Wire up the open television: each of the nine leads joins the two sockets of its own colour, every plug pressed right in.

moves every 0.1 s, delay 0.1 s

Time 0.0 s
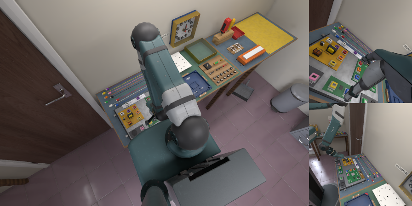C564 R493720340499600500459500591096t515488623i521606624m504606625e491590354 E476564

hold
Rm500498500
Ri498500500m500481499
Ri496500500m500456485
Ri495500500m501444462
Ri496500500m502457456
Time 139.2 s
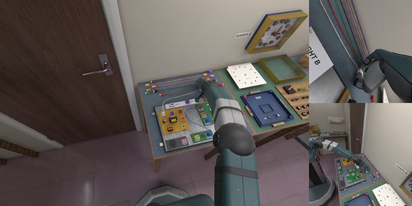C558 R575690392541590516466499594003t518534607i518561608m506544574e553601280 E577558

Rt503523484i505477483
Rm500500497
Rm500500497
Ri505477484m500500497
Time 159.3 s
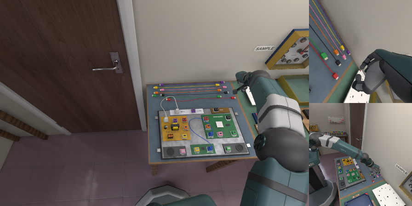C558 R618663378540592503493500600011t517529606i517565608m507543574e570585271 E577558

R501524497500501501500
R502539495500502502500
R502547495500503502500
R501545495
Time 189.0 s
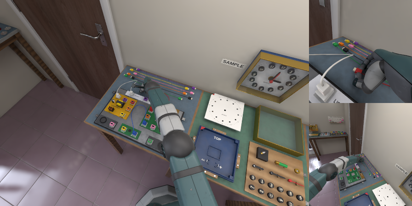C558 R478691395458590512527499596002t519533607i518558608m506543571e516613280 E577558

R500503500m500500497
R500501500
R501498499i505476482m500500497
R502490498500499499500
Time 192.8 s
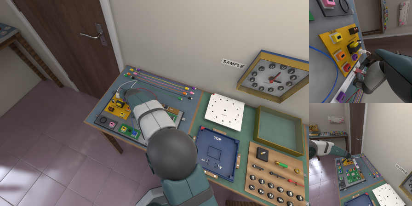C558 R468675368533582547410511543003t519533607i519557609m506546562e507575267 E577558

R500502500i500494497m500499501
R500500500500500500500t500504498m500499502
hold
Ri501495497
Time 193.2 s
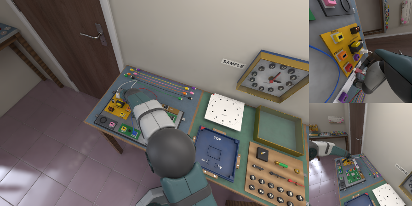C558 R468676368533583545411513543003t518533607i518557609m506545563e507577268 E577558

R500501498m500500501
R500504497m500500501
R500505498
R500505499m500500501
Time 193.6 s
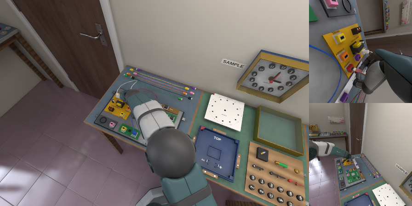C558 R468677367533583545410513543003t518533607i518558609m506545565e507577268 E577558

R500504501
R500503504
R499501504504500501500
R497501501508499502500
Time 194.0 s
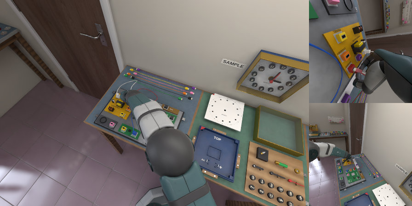C558 R468679368533582547410511543003t518533607i518558609m506544565e506579268 E577558

R498501497511498503500
R502501494512498503500m500500501
R501501494510499503500i501494497
R498501496507499502500t502505498i502493496m500500499
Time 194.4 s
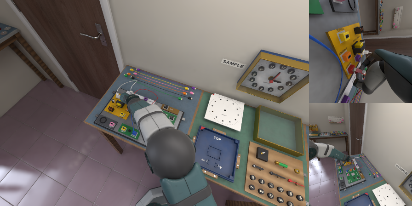C558 R467679367528576559409502542003t518533607i518558609m506544566e507577267 E577558

R499502497505499502500t502506498m500500498
R502502496505500502500t502507497i502492496
R501502496505500502500t502508497i501491496m500501498
R499502497504499501500
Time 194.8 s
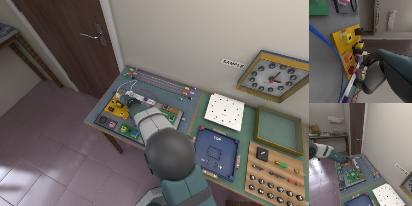C558 R467678366525571565409495541003t518533607i519558609m506544564e506576267 E577558

R499503497504499501500
R500503496504500502500
R501503497503500502500
hold
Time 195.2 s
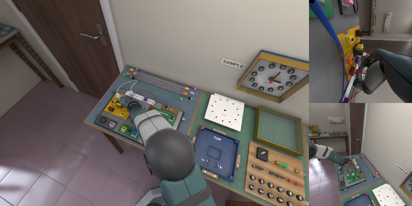C558 R467678365523568570409490540003t517533607i519557609m506545563e506576267 E577558

hold
hold
hold
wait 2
R501502500497501501500
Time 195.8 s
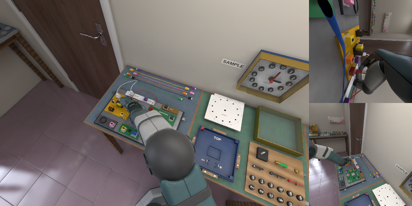C558 R467678365523567570409490540003t518533607i519557609m506545563e506576267 E577558

R501502500495502502500t503514493i502486491m500499501
R501502500499500500500t504522487i504479484
R501503499504498498500t505526483i505476480
R501504499
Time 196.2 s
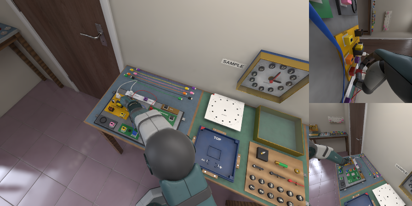C558 R467679365523569569409490541002t518533607i520557609m506545564e506576267 E577558

R500504500i505475480m500500499
R500506500499500500500
R500507500t504527482i506476480
R500508500
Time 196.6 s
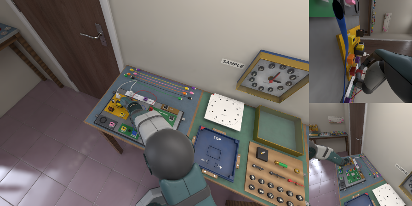C558 R467679365523567571409490540003t519533607i518557609m506544563e506577267 E577558

R500509500
R501510500
R501510500
R501509500
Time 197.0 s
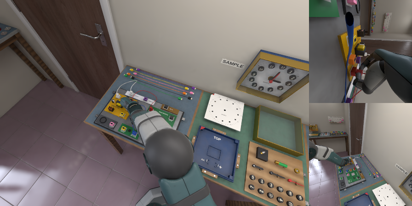C558 R466680365523567571409489540003t518533607i518557609m506544563e506577268 E577558

hold
hold
R500507500t503515492i503486491
R500506500t501500500i500499500
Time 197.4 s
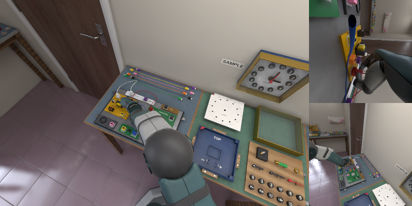C558 R466680366523567571409489540003t518533607i518557609m506544563e506578268 E577558

R500504500t500498500i500502500
R500502500t500495502i499504500
R500498500t501496500i500504500
R500495498
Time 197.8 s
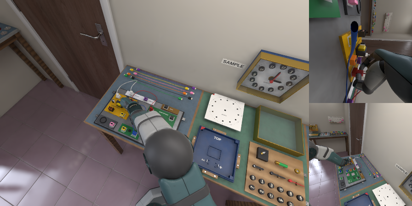C558 R466680365523567570409490540007t517530608i518560609m506544563e506577267 E577558

R500491496t501500499i500503499m500499502
R499487493500499500500t500502499m500500506
R498479489i500501499m500500507
R500473487498500500500t499499499i499502499m500500506
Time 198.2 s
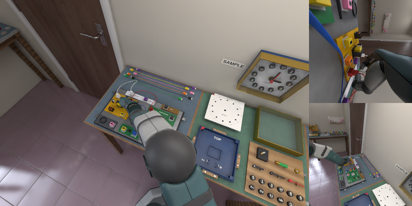C558 R466676363523567570408490539009t518530607i518563608m506544566e506574266 E577558

R512472491495503502500t499499500m500500506
R526475498492508503500
R542483507489513505500m500500502
R554491514486517506500m500500501
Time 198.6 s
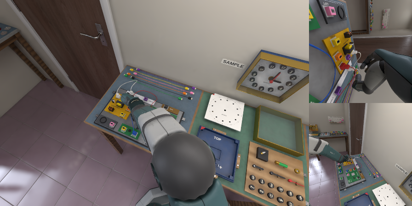C558 R476665361526576560413491549010t517529607i517565608m506544573e512562260 E577558

R561495518485520507500m500500501
R563496519485520507500
R560496518486520507500
R554497516488518506500
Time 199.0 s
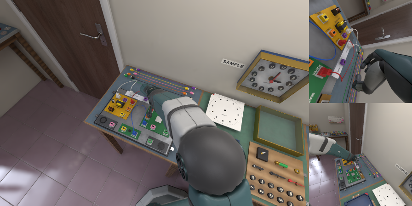C558 R498664366531588537429495571010t517529607i517565608m506544574e520561262 E577558

R542498512492514505500
R528498508495509503500
R514498504
R505499501499501500500
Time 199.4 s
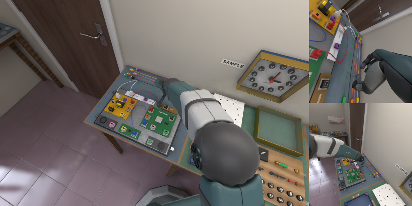C558 R513663370530593521443500582010t517529607i517565608m506544574e527563265 E577558

hold
hold
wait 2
B499500496
B498500485
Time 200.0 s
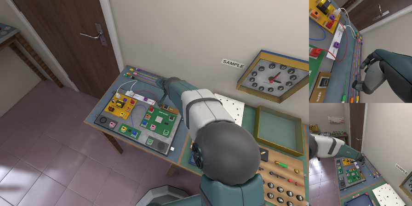C558 R514663370530593521444500583010t517529607i517565608m506544574e528563265 E577558

B496500469
R502500500 B494500454
B493500441
B492501432
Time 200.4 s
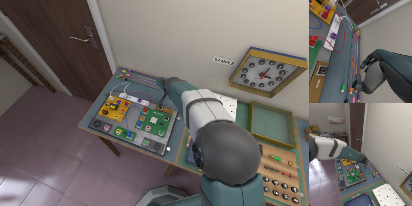C558 R514663370530593521444500583010t517529607i517565608m506544574e528563265 E577558

R501500500 B491501427
B490501427
B491501430
B492501437
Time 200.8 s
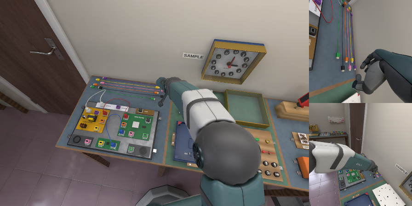C558 R514663370530593521444500583010t517529607i517565608m506544574e528563265 E577558

B493500447
B495500461
R499499499 B497500477
R499500500 B498500492
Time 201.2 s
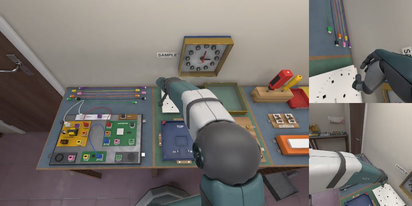C558 R514663370530593521444500583010t517529607i517565608m506544574e528563265 E577558

R498500500 B495500499
B488500498
B481500494
R500499499 B474500490
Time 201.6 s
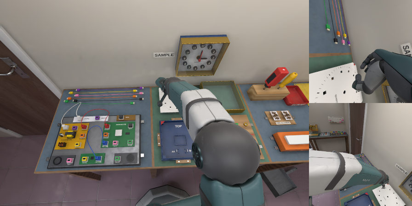C558 R513663370530593521444500583010t517529607i517565608m506544574e527563265 E577558

B467501486
B461501483
B455501483
B450501483
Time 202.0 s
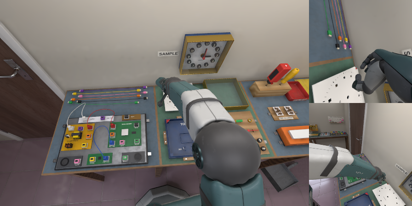C558 R514663370530593521444500583010t517529607i517565608m506544574e527563265 E577558

B444501480
B440502478
R500500500 B436502477
B433502477
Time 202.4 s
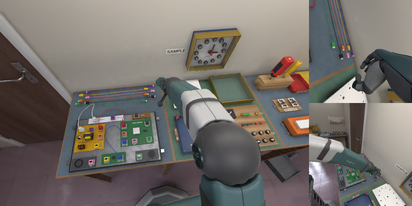C558 R514663370530593521444500583010t517529607i517565608m506544574e528563265 E577558

B430502477
B428502476
B427502476
B426502475
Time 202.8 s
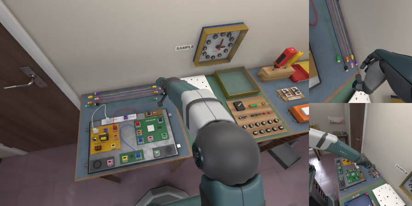C558 R514663370530593521444500583010t517529607i517565608m506544574e528563265 E577558

R501500500 B426502474
B427502475
B428502476
B430502476
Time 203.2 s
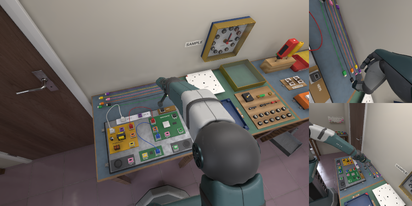C558 R514663370530593521444500583010t517529607i517565608m506544574e528563265 E577558

B433502477
B436501479
B440501480
B445501480
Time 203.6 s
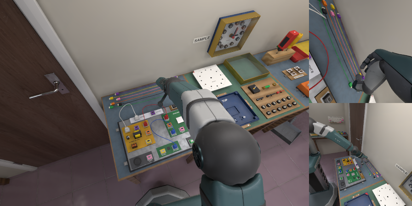C558 R514663370530593521444500583010t517529607i517565608m506544574e528563265 E577558

B450501481
R500500500 B455501485
B461501487
B467501489
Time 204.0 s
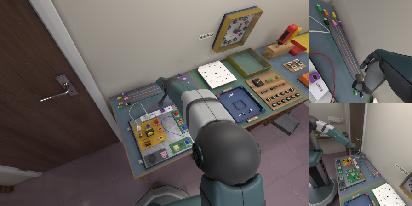C558 R514663370530593521444500583010t517529607i517565608m506544574e528563265 E577558

B474500492
B480500494
B488500496
B495500497
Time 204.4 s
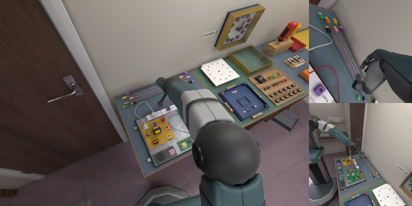C558 R514663370530593521444500583010t517529607i517565608m506544574e528563265 E577558

hold
hold
hold
hold
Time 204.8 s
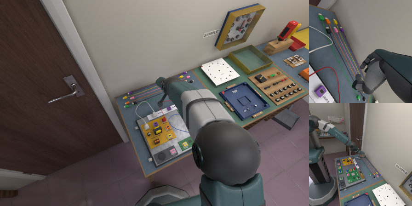C558 R514663370530593521444500583010t517529607i517565608m506544574e528563265 E577558

R507502505500501500500
R516504511500503500500
R529508519500505500500
R539511526501506499500
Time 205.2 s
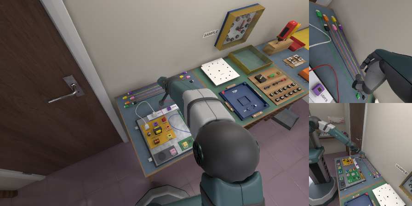C558 R517664373531593520445500584010t517529607i517565608m506544574e529565267 E577558

R546513531501506499500
R548514533501507499500
R546513532501506499500
R543512529501506499500
